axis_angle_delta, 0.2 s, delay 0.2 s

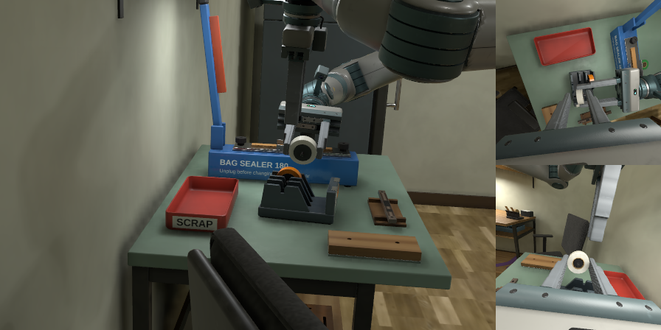R 553 79 138, 17 96 -23, 99 -16 5, 50. L 578 95 208, 1 -18 -98, -18 -97 17, 38. Base. Camera 677 1210 412, -2 -96 -26, -100 1 4

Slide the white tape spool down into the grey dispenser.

right position: 1.6 -0.9 0.2; rotation: 0.97 -0.22 -0.12 2.2; gripper: 4.0
left position: -0.7 -0.3 -0.3; rotation: -0.87 0.47 0.13 1.2
base: 0.0 0.0 0.0
